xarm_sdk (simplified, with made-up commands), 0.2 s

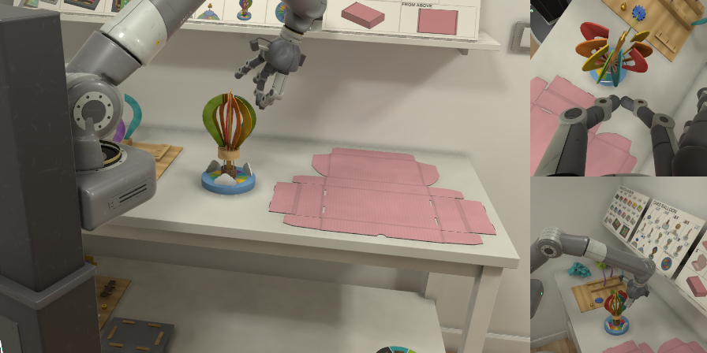R 664 -20 233, -16 32 -94, 59 79 17, 0, tips 0 -10 173, 30 124 156, 0 13 176, -30 126 156. Base. Camera -609 -752 666, 80 45 -41, 51 -86 5
arm.set_servo_cartesian([664.1, -20.3, 232.5, 169.8, -18.1, 146.5])
arm.set_gripper_position(0)
arm.move_thumb(0.0, -9.5, 173.4)
arm.move_index(30.3, 124.5, 156.4)
arm.move_middle(0.0, 12.8, 176.1)
arm.move_ring(-30.3, 125.9, 155.8)
base.move(0.0, 0.0, 0.0)

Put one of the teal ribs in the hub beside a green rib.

arm.set_servo_cartesian([680.4, 5.7, 242.5, 169.2, -16.3, 144.0])
arm.set_gripper_position(8)
arm.move_thumb(0.0, -13.5, 174.9)
arm.move_index(30.3, 124.2, 156.6)
arm.move_middle(0.0, 11.8, 176.2)
arm.move_ring(-30.3, 125.7, 156.0)
base.move(-0.1, 0.0, 0.0)
